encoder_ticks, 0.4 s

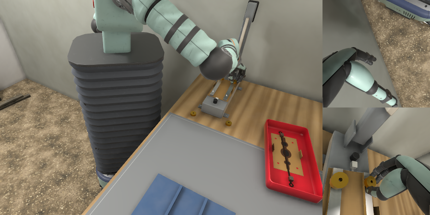R joints 48 45 -66 98 45 -67 79, 498 -138 839, 0 0 -100, 97 23 0, 16, tips 11 25 104, 20 55 105, 5 52 104. L joints -29 10 0 51 0 -30 0, -102 383 501, -68 30 -67, -70 -1 71, 81, tips 13 10 103, 18 -89 104, 3 -89 105. Torso joints 310. Base. Camera -2 -906 1366, 15 75 -64, 98 -17 3
2592,2557,1295,3167,2557,1287,2947,16,11,25,104,20,55,105,5,52,104,1723,2160,2051,2628,2047,1701,2046,81,13,10,103,18,-89,104,3,-89,105,310,0,0,2048

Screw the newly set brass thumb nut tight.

2573,2519,1324,3169,2547,1160,3090,3,18,41,98,18,44,101,5,46,102,1724,2160,2051,2626,2048,1702,2045,81,13,10,103,18,-89,104,3,-89,105,310,0,0,2048
